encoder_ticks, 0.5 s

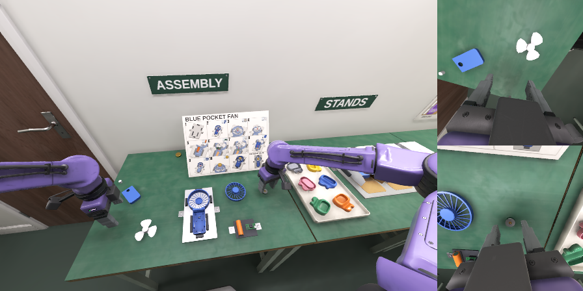R joints 127 56 40 111 -54 -79 53, 470 -279 42, 0 0 -100, 23 -97 0, 48. L joints 163 23 0 122 -19 -52 -51, 420 299 103, 0 0 -100, -99 -14 0, 72. Torso joints 670. Base. Camera 134 -13 596, 76 -12 -64, -15 -99 0
3494,2682,2506,3315,1430,1149,2651,48,3907,2315,2049,3438,1835,1453,1472,72,670,0,0,2048

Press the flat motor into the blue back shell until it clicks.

3463,2676,2497,3311,1394,1190,2645,48,3907,2314,2049,3438,1834,1453,1472,72,670,0,0,2048
